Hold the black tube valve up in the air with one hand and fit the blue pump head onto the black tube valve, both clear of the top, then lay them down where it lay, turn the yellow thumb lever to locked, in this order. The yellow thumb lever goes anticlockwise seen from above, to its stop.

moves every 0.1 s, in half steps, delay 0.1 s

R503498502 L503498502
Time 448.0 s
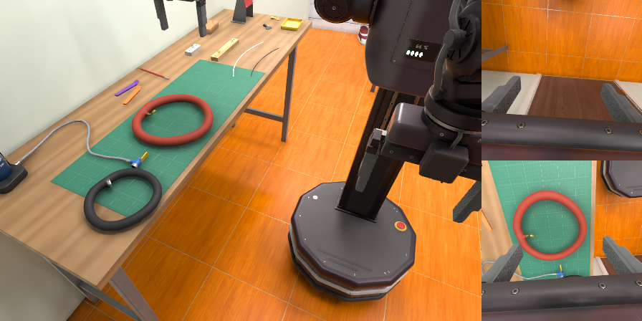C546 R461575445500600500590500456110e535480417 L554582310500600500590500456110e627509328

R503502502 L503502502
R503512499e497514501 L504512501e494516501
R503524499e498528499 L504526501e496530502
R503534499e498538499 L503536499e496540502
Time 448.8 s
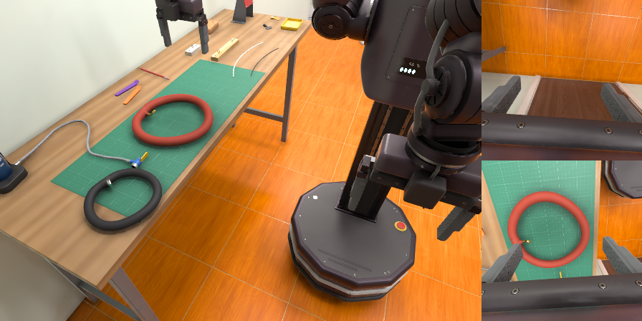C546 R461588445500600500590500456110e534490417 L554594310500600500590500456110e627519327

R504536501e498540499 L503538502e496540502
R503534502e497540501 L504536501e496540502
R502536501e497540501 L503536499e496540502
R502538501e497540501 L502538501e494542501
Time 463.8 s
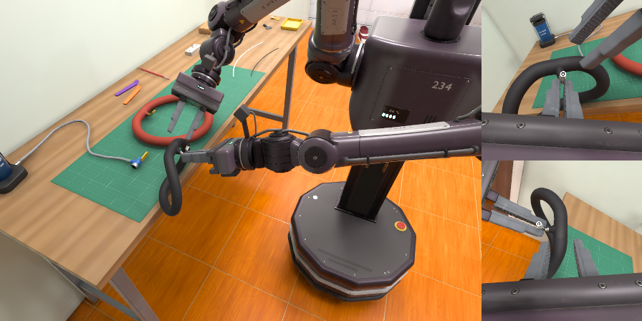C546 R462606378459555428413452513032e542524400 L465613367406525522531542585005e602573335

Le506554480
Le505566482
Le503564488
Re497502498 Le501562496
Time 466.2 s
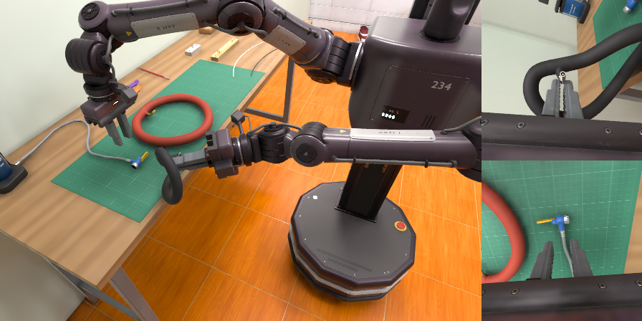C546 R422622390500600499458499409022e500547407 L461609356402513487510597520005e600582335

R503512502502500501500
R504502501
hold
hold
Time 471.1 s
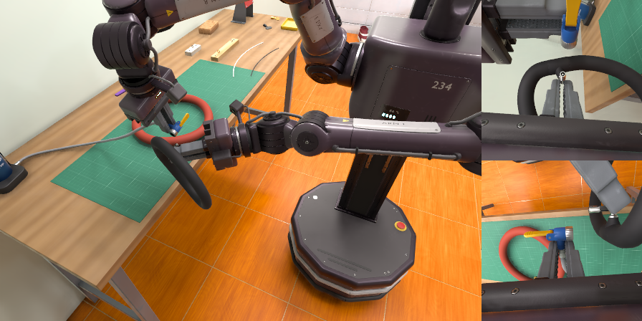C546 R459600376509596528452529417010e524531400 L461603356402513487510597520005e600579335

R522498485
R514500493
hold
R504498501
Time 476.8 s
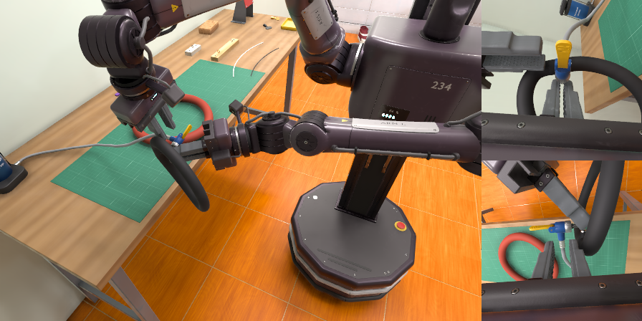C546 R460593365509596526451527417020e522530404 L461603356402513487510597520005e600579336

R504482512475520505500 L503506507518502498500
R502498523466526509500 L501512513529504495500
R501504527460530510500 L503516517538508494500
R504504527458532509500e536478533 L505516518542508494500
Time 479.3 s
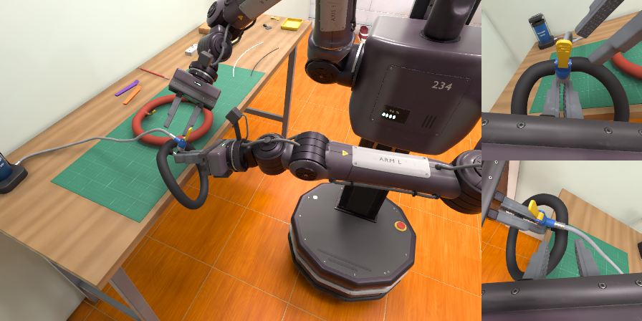C546 R459606380458556429414452514034e542522404 L461615367406524523531540586005e601601334

R503500499
R499504494
R493508488
R491512485
R490514482
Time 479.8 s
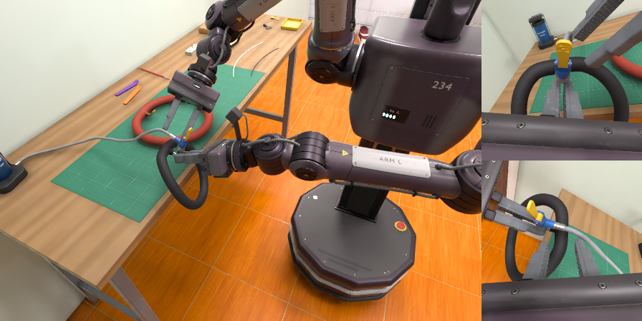C546 R458607378458556429414452514034e540523403 L461615367406524523531540586005e601601334

R489514481
R490512482
R495510485 L505496503
R499506490
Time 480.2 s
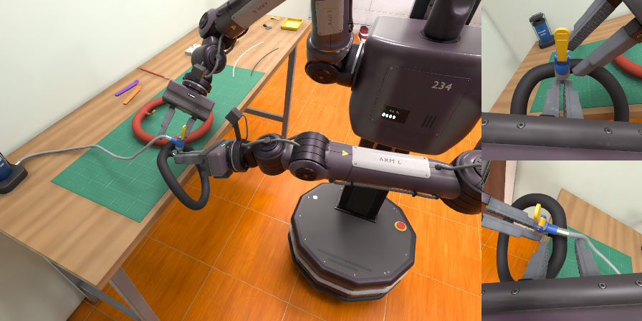C546 R455611374457556429414452514035e537525401 L461615367406524522531540586005e601601334

hold
R503500499
R504500501501500498465
hold
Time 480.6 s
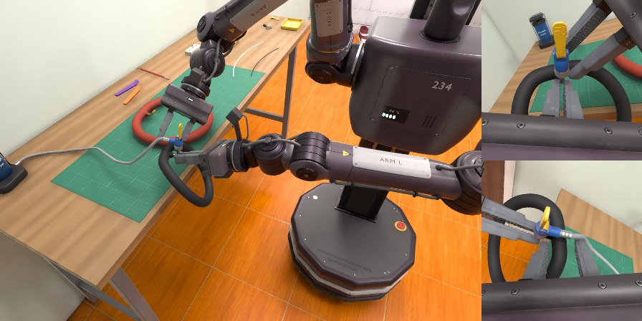C546 R455611373457555429414452514035e537525400 L461615367405524522531540586005e601601334

hold
hold
hold
hold
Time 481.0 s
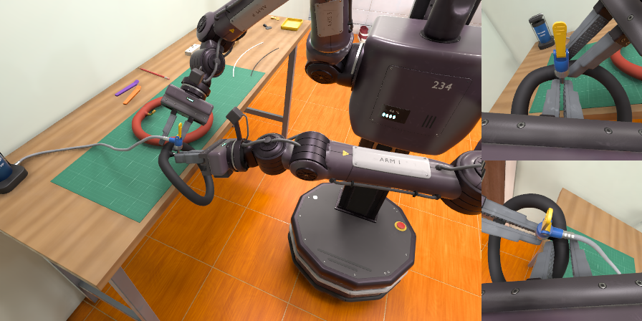C546 R455612373458556429413452514020e537525400 L461615367406524523531540586005e601601334

hold
hold
hold
hold
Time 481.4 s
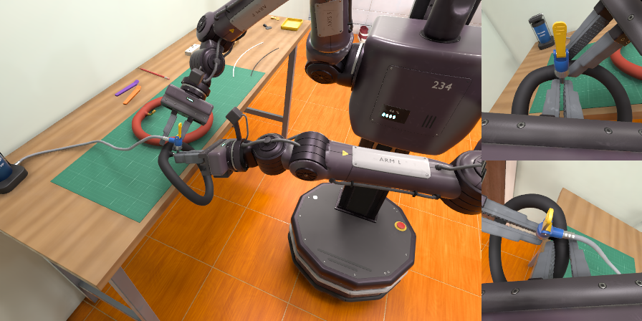C546 R455612373458556429413452514019e537525400 L461615367406524523531540586005e601601334

hold
hold
hold
hold
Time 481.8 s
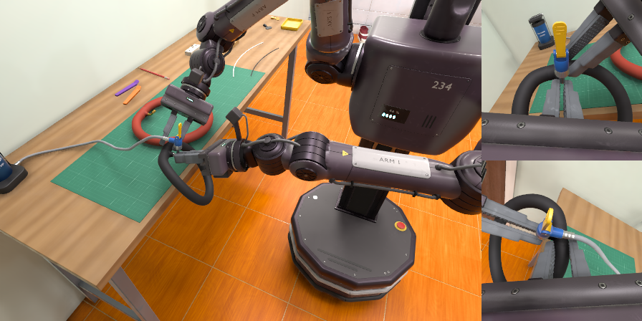C546 R455612373458556429413452514019e537525400 L461615367406523523531540586005e601601334

hold
R502496501499500502510
hold
hold
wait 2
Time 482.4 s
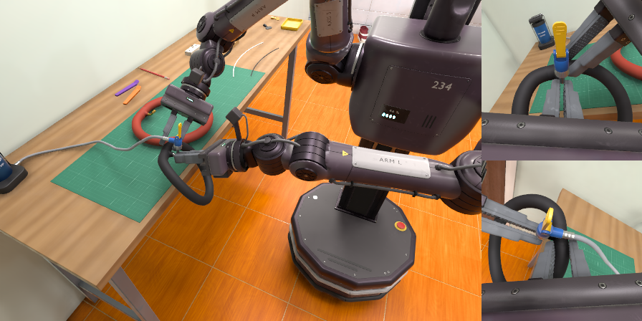C546 R455612373458556429413452514024e537525400 L461615367405523523531540586005e601601334

hold
R502500501
R499506502
R494512501
R493512496
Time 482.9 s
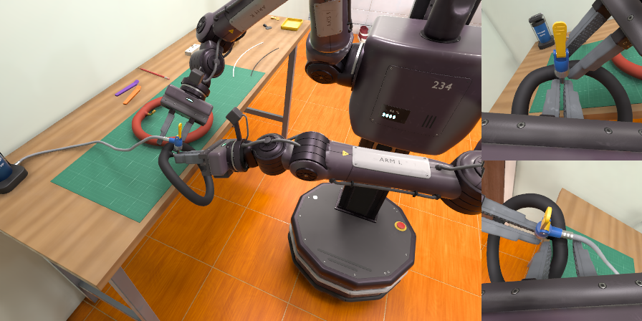C546 R455612373458556429413452514029e536526400 L461615367406524523531540586005e601601334

R495508492
hold
hold
R503498502500500500471
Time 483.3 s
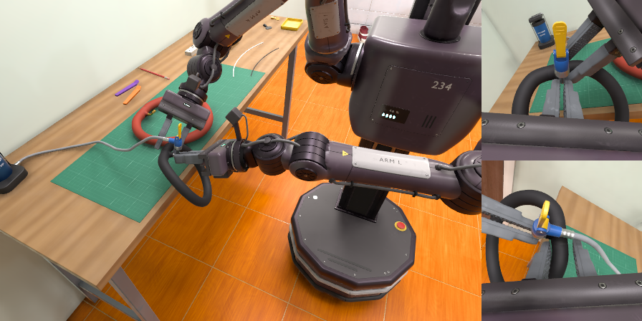C546 R453615372458556429413452514029e534527400 L461615367406524523531540586005e601601334

hold
hold
hold
hold
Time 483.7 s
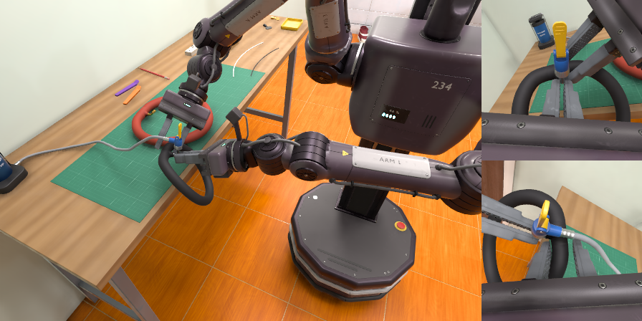C546 R453615372458556429413452514029e533527400 L461615367406524523531540586005e601601334

hold
hold
hold
hold
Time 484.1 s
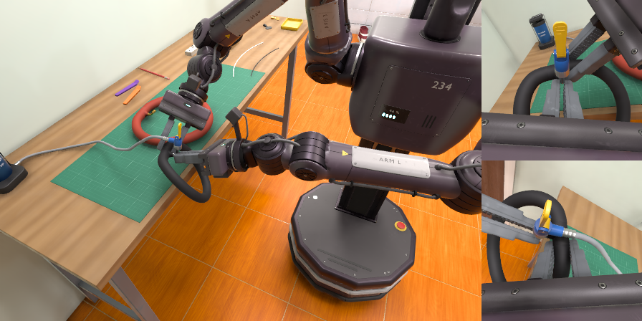C546 R453615372458556429413452514020e533527400 L461615367405523523531540586005e601601334

hold
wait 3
L504498501500500500511
hold
hold
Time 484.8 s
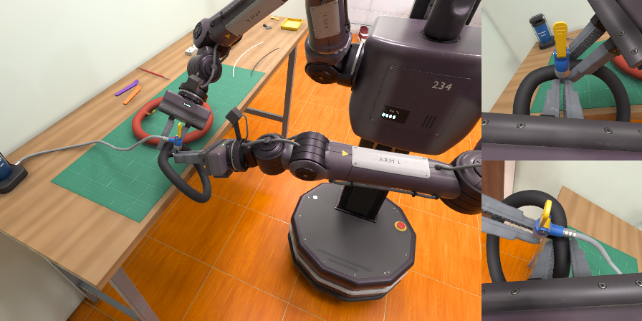C546 R453615372458556429413452514020e533527400 L461615367405523522530540586005e601601334

hold
hold
R503496499
hold
L510496499
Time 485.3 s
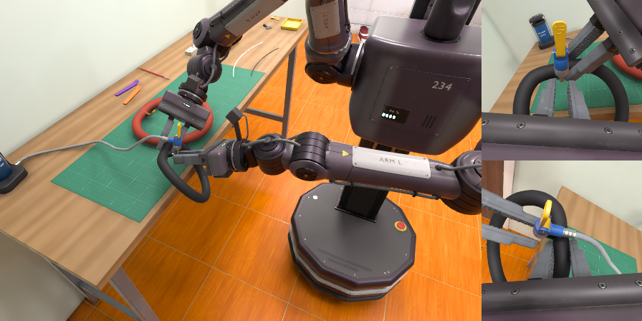C546 R453615372458556429413452514020e533527399 L461615367405523523531540586016e601601334

L520494499
L535490494
L552486491
R498492499499504497500 L565482485
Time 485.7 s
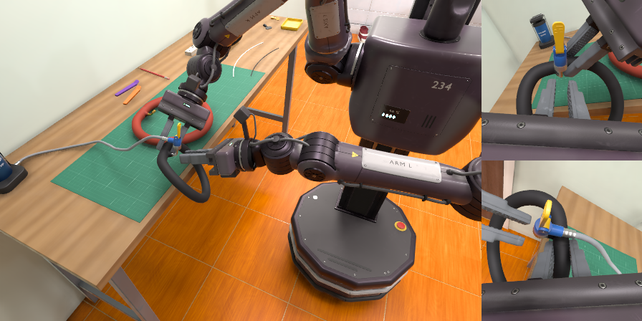C546 R453615372458556429413452514020e534527399 L466613366405523522530540586016e604601330

R491484496501508496500 L576480483
R478470493504514491500 L583480483e566510454
R464456489505522484500 L589480481
R457446486505526482500e528498487 L591478481
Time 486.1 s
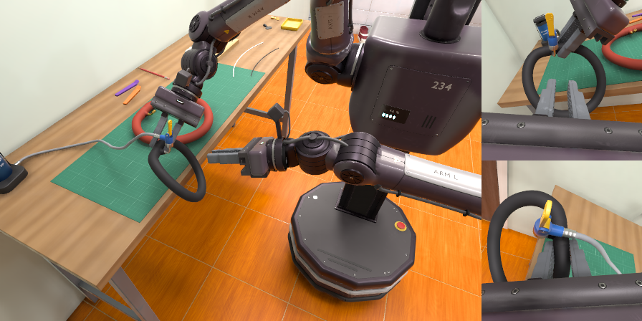C546 R449610370456560433412457520020e537527398 L483609362405523522530540586016e617602320

R452444485505530482500e518498490 L592478484
R450454489506532480500 L589478484
R449474493506530480500 L585480484
R448502499506530480500 L569484486
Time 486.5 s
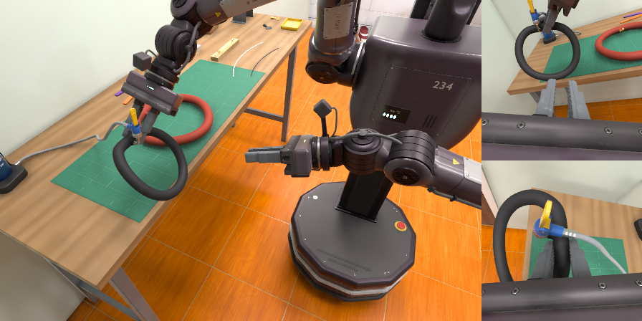C546 R438600367452570447413470538020e541526396 L503605358405523522530540586016e635602312

R448528507506530480500 L549490491
R446546513506528480500 L527492496
R450554515505526482500 L510496499
R456558516503520488500
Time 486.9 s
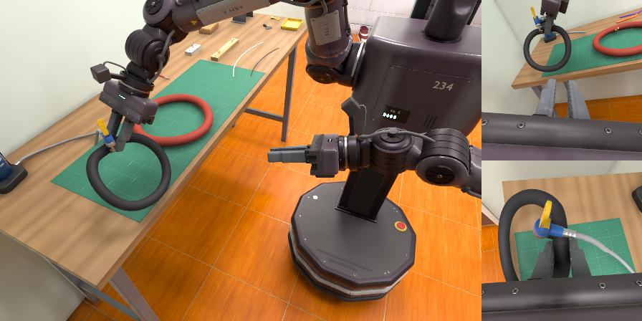C546 R425608368454580461419481556020e532531393 L512603356405523522530540586016e645601309

R464562519502512494500e448530499
R470564521e450530503
R475564520
R482562517
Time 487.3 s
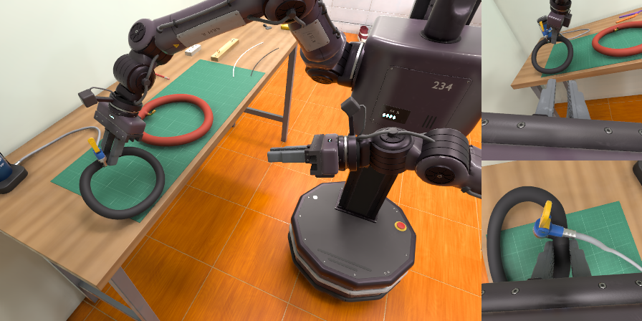C546 R417623372455583466423484562020e520537393 L512603356405524523531540586016e645601309

R486558515
R491550511
R496540507
R499526504
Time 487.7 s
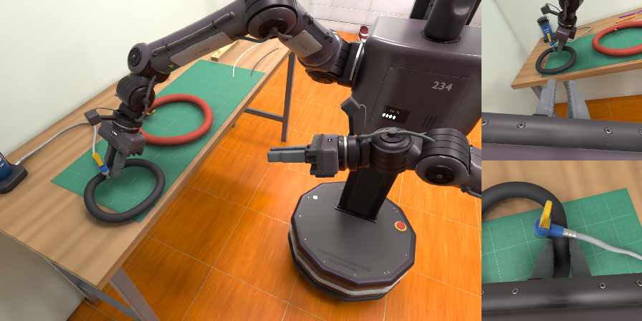C546 R413636375455582465423484562020e513544392 L512603356405524523531540586016e645601309

R501512503
R502504501
hold
hold
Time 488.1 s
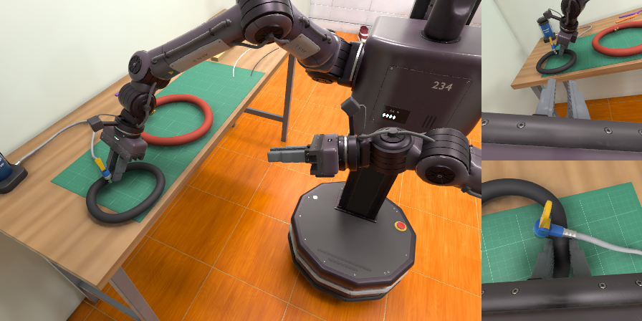C546 R413639375455582465423484562020e511546392 L512603356405524523531540586016e645601309

R503496499500500500510
hold
hold
hold
hold
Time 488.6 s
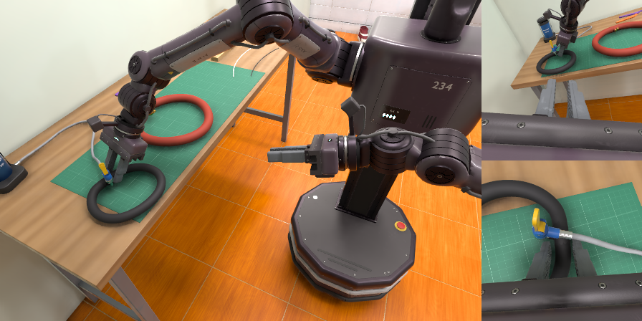C546 R413639375455582465423484562030e511546392 L512603356405524523531540586016e645601309

R505492503
R510486507
R515474510500502500500
R521462511500504500500
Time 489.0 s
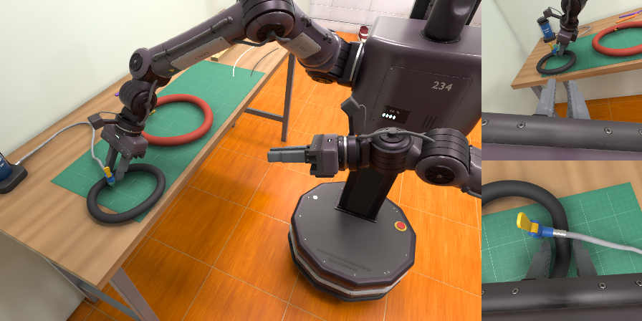C546 R414637376455582465423484562030e512545392 L512603356405524523531540586016e645601309

R525456509500510500500e532472499
R525454502500518500500e542472494
R525454495500524500500
R523456491500526500500
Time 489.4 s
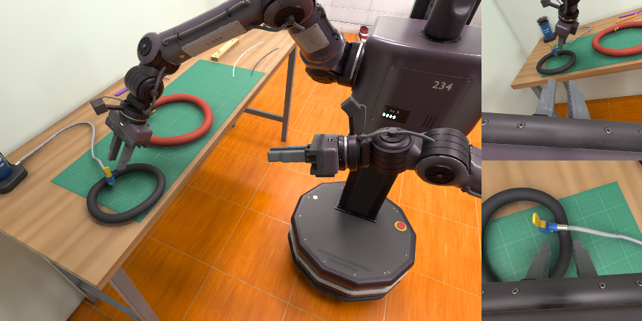C546 R419628377452582470430484569030e519539391 L512603356405524523531540586016e645601309

R517464492500524500500
R513474494500518500500
R508486498
R504494501500502500500
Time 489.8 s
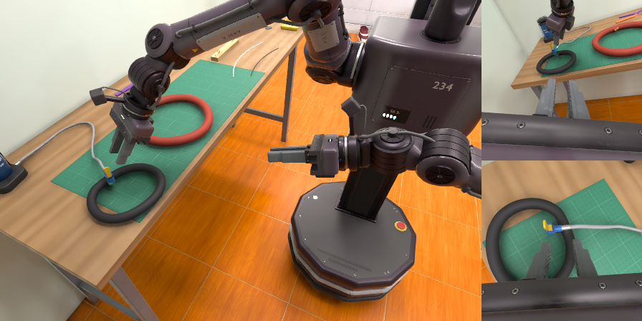C546 R422621375448582478441484580030e529536388 L512603356405523523531540586016e645601309

hold
hold
hold
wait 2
Re494492513
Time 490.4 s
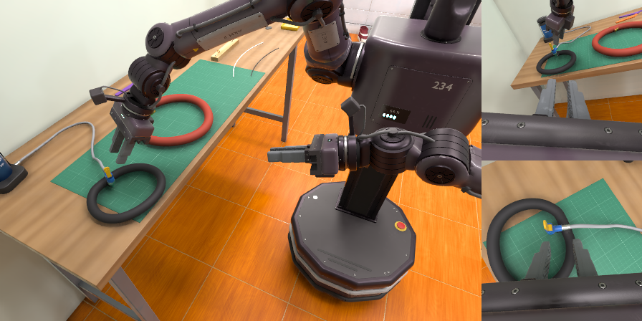C546 R422621375448582478442484580030e530536388 L512603356405524523531540586016e645601309

Re491484525
R502496501502502501497e495486523 L507498500
R504496498499508504497e507498500 L520496494
R506494494498514511500 L538494486
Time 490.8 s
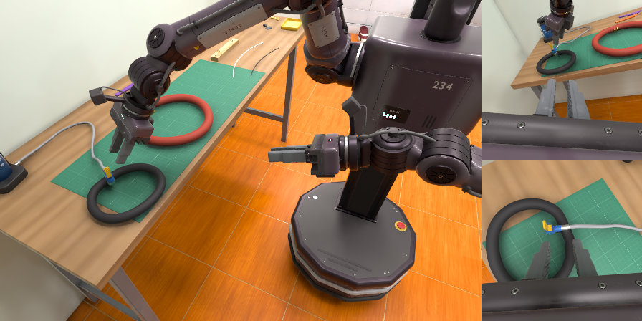C546 R422621375447582479443484580030e529533392 L513603356406524523531540586016e646601309

R509494489498524518500 L562490474
R510492488498532525500 L584488467
R512490486499538528500 L597486465
R512492486496540528500 L600488465
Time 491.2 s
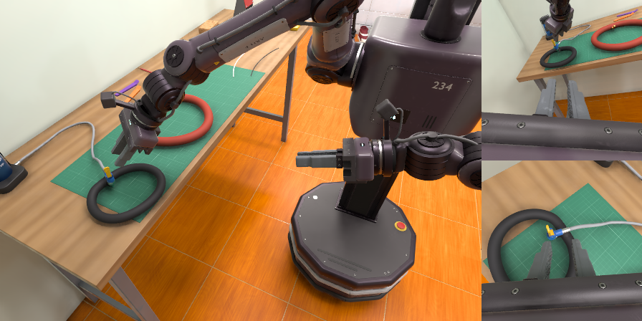C546 R423620373432573490463478590027e538535385 L528601350405523522530540586016e660601308

R506494487496540528500 L599488462
R503494488497542529500e527540458 L599486462
R499496487497542529500e510538466 L599486462
R498498489497540529500e496544466 L598486464
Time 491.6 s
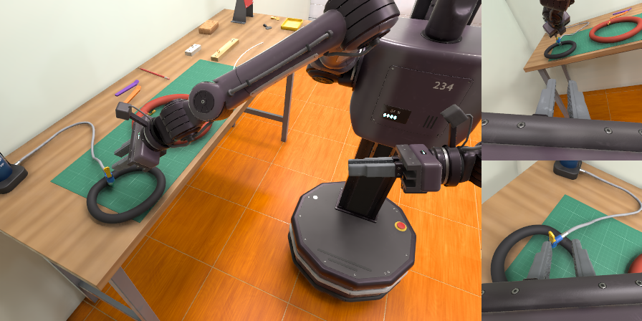C546 R424619369418556512498477597027e547542375 L550598341405523522530540586016e685600313

R496498488497540529500 L594486466
R495498490497540529500 L586488468
R495498490497540529500 L563492477
R495498490496540528500 L539494485
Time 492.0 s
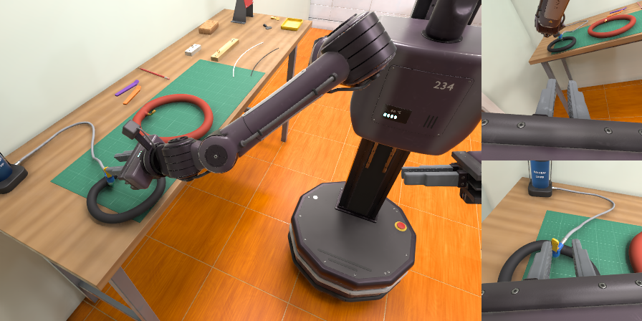C546 R423618366415538537532482593027e547554367 L569596333405524522530540586016e708595327

R496500488496540528500 L516496494
R495502490497540529500
R495504492497538529500
R495506497498534525500
